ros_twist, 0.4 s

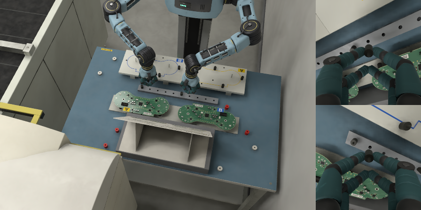R 511 -155 97, 1 0 -100, -43 90 0, 9, tips 19 -11 130, 19 14 131, -19 6 128, -19 -6 129. L 511 67 94, 0 0 -100, 42 91 0, 8, tips 19 13 130, 19 -12 130, -19 -5 128, -19 5 127. Base. Camera 1445 155 1526, -49 -14 -86, -23 97 -3

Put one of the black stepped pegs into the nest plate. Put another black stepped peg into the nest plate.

right_twist: {linear: {x: -0.129, y: -0.132, z: 0.003}, angular: {x: 0.00, y: 0.00, z: 0.00}}
right_gripper: {position: 0.000}
right_thumb: {thumb_x: 0.000, thumb_y: -0.003, thumb_z: 0.003}
right_index: {index_x: 0.000, index_y: 0.000, index_z: 0.000}
right_middle: {middle_x: 0.000, middle_y: 0.003, middle_z: 0.003}
right_ring: {ring_x: 0.000, ring_y: -0.003, ring_z: 0.001}
left_twist: {linear: {x: -0.133, y: 0.086, z: 0.006}, angular: {x: 0.00, y: 0.00, z: 0.00}}
left_gripper: {position: 0.000}
left_thumb: {thumb_x: -0.002, thumb_y: 0.000, thumb_z: -0.003}
left_index: {index_x: 0.000, index_y: 0.000, index_z: 0.000}
left_middle: {middle_x: 0.000, middle_y: 0.000, middle_z: 0.000}
left_ring: {ring_x: 0.000, ring_y: 0.000, ring_z: 0.000}
cmd_vel: {linear: {x: 0.000, y: 0.000}, angular: {z: 0.000}}
